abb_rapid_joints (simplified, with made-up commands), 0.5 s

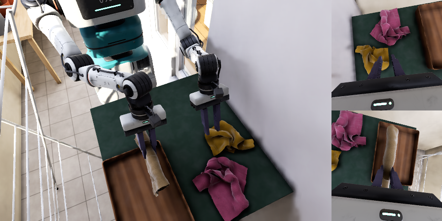R joints 67 -12 -30 47 10 -97 28, 662 -40 144, 32 -8 -95, 0 -100 9, 22. L joints 46 12 -19 80 18 -96 17, 650 215 106, 42 -1 -91, 0 -100 1, 33. Torso joints 377. Base. Camera 947 -75 784, -54 19 -82, 38 92 -3
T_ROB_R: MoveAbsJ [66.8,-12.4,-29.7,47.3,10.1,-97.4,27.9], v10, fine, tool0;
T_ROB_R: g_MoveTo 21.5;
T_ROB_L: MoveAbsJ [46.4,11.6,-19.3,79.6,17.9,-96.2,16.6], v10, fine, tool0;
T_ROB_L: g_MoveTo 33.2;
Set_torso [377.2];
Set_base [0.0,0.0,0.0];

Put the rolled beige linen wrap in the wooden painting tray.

T_ROB_R: MoveAbsJ [66.7,-12.4,-29.7,47.5,10.1,-97.5,28.0], v150, fine, tool0;
T_ROB_R: g_MoveTo 13.0;
T_ROB_L: MoveAbsJ [46.4,11.6,-19.3,79.7,17.9,-96.3,16.6], v150, fine, tool0;
Set_base [51.7,0.0,0.0];
